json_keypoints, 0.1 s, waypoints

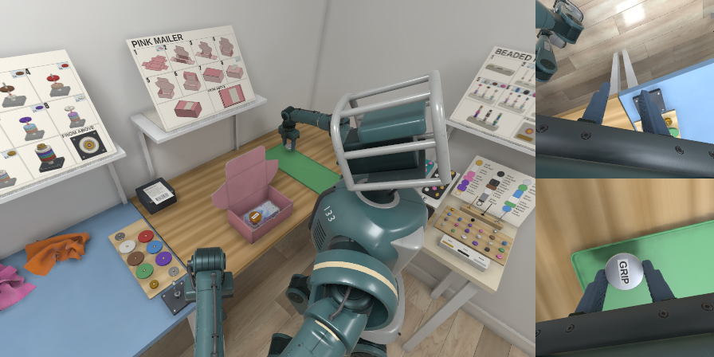R 398 -703 845, -6 -16 -98, -90 44 -1, 49. L 358 255 943, 8 -1 -100, 87 49 7, 40. Base. Camera 143 528 1663, 22 -73 -65, -94 -33 5
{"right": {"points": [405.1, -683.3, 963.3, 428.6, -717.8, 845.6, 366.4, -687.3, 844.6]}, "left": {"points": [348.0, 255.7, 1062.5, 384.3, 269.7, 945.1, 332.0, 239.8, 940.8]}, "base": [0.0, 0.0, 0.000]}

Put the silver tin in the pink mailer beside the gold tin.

{"right": {"points": [397.8, -665.3, 977.2, 418.4, -698.4, 859.4, 361.7, -670.5, 858.6]}, "left": {"points": [347.3, 256.2, 1062.0, 384.1, 270.1, 944.6, 331.7, 240.2, 940.2]}}
